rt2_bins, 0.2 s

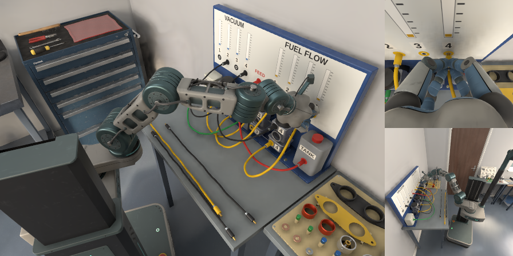R -72 -775 222, 23 -72 -65, -81 23 -53, 6, tips 0 -10 159, 10 0 159, 0 16 157, -16 0 157. Base. Camera -591 -283 800, 70 -14 -70, -26 -96 -7

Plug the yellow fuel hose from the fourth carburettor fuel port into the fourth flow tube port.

0 128 127 128 128 128 128 255 128 128 128 128 128 128 128 128 128 128 128 128 128 128 128
